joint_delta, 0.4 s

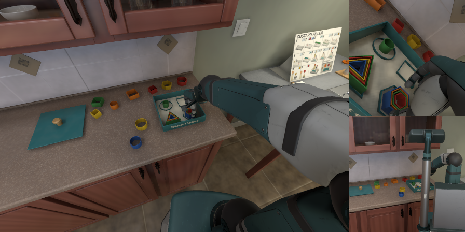R joints -20 -8 127 24 -7, 461 157 957, 3 -6 -100, 91 42 0, 32, tips 15 14 124, 15 79 125, 7 44 74. Torso joints 478. Base. Head 6 50. Camera 17 181 1426, 64 7 -76, 11 -99 0

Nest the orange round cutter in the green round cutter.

R447518438544507499t500500500i500499500m500500500 B500500500
